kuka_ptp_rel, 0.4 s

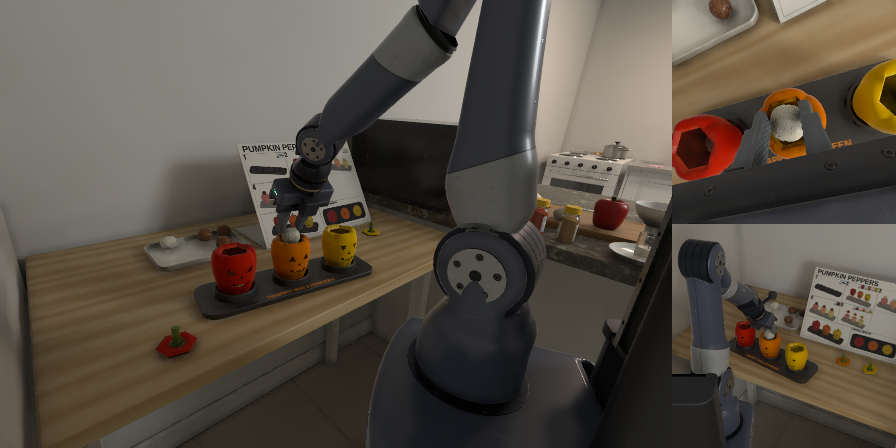R joints 17 13 118 -27 22 -139, 429 -155 995, 42 -31 -85, -58 -81 1, 31. Torso joints 508. Base. Camera 117 431 1237, 32 -89 -33, -93 -35 5

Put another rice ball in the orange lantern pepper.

PTP_REL {A1 0.02, A2 0.56, A3 0.38, A4 -1.10, A5 -0.83, A6 1.17}
GRIP(27.7)
